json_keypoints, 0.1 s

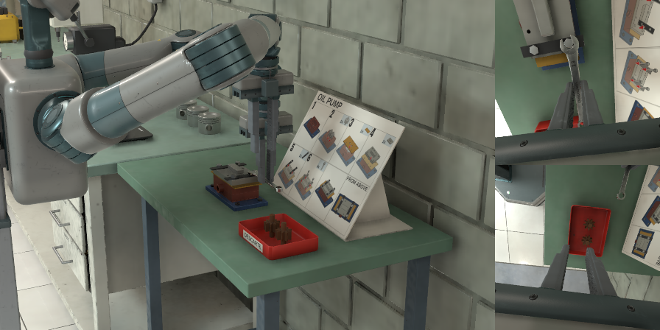R 480 -302 243, 0 0 -100, 100 0 0, 30. L 582 -105 92, -1 0 -100, 100 -1 -1, 13. Camera -249 -1834 756, 39 87 -31, 91 -41 0
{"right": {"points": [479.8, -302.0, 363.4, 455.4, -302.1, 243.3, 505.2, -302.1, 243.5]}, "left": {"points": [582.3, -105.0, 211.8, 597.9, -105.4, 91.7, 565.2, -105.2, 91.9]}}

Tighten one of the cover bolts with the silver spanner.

{"right": {"points": [479.8, -301.8, 363.4, 455.3, -302.1, 243.3, 505.2, -302.0, 243.5]}, "left": {"points": [582.1, -105.0, 212.0, 591.3, -105.2, 91.9, 571.2, -105.1, 92.1]}}
